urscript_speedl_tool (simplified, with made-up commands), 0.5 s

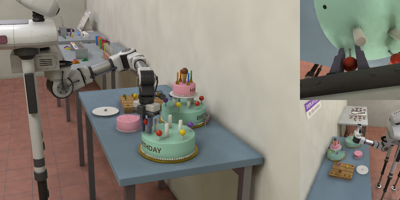R -15 609 1493, -1 100 -2, 77 0 -63, 25. Base. Camera 709, 0 30 95, 100 0 0

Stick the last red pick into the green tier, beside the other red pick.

speedl(in_tool([0.001, 0.001, -0.004, 0.00, 0.00, 0.00]), a=5)
rq_move(163)
set_base([0.000, 0.000, 0.000])
